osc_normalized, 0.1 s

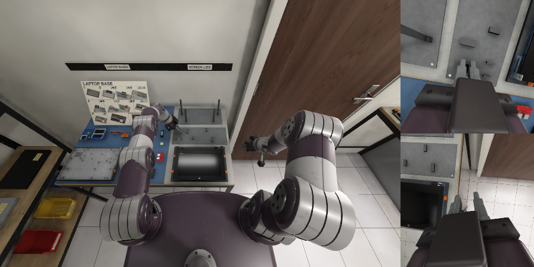R 434 -260 140, 52 14 -84, 26 -97 0, 30. L 614 146 24, 1 -43 -90, -100 -4 0, 10. Base. Head 0 55. Camera 16 0 844, 57 0 -82, 0 -100 0

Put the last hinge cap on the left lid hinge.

[0.000, 0.000, 0.000, 0.000, 0.000, 0.000, 0.36, 0.001, 0.003, 0.024, 0.000, 0.000, 0.000, 0.82, 0.000, 0.000, 0.000, 0.000, 0.000]
